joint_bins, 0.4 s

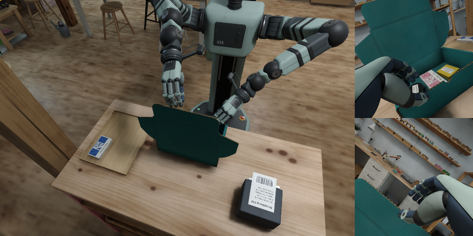R joints 134 14 51 64 26 -5 -24, 719 -57 325, 45 33 -83, 87 6 49, 31, tips 13 18 105, 17 61 105, 3 61 105, -11 62 102. L joints 122 35 48 111 8 21 -22, 569 31 105, 17 -58 -80, -95 12 -29, 32, tips 12 -17 105, 18 -62 105, 4 -62 105, -10 -62 102. Torso joints 684. Base. Camera 1118 90 773, -58 -24 -78, -31 95 -5

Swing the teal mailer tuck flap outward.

124 124 127 118 126 123 126 103 128 128 128 128 128 128 128 128 128 128 128 128 123 122 128 122 125 128 126 103 128 128 128 128 128 128 128 128 128 128 128 128 128 128 128 128
